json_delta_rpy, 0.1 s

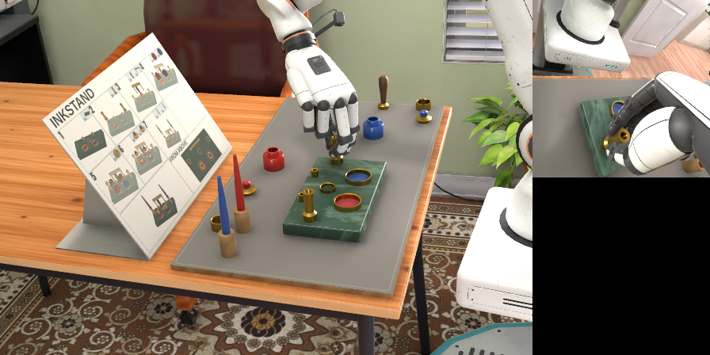R 470 -33 821, 0 0 -100, -78 63 0, 10, tips 23 49 177, 35 80 179, 9 81 177, -15 61 79, -31 60 72. Camera -6 1199 1513, 40 -77 -50, -91 -41 -8

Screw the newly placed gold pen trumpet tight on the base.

{"arm": {"position": {"x": -0.1, "y": -0.3, "z": -0.4}, "rotation": {"roll": 0.0, "pitch": -0.1, "yaw": 8.5}, "grip": 0.10, "thumb": {"thumb_x": -0.5, "thumb_y": -2.8, "thumb_z": -0.5}, "index": {"index_x": 0.0, "index_y": 3.6, "index_z": -0.4}, "middle": {"middle_x": 0.0, "middle_y": 2.7, "middle_z": -0.1}, "ring": {"ring_x": 0.2, "ring_y": -0.8, "ring_z": 1.2}}}
